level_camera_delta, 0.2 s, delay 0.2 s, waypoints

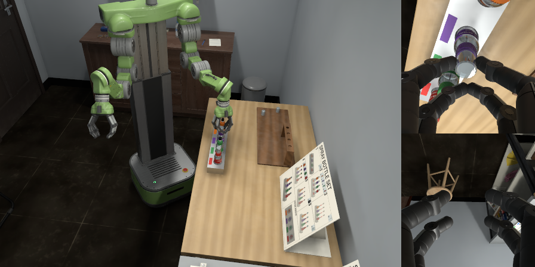R -420 965 1121, -2 87 -50, 100 0 -4, 40, tips 18 -28 146, 18 28 147, -18 28 146, -18 -28 146. L 141 1114 1349, 4 99 -12, 96 -1 29, 18, tips 19 14 145, 18 -20 145, -18 -6 145, -18 5 146. Base. Camera 1254, 1 65 76, 100 -2 0

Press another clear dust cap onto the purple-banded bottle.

R500500500500500500501t500499500i500501500m500500500r500500500 L500501500500498500503t500502500i500498500m500498499r500502499 B500500500
